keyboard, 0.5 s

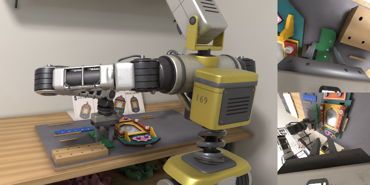R 85 294 1234, -45 71 -54, 46 71 54, 24. L -113 482 1038, 0 100 -1, -83 -1 -56, 51. Base. Camera 509, 2 25 97, 100 -7 0

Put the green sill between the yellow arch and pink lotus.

L> d1 r47 w1 i1 e1 x10
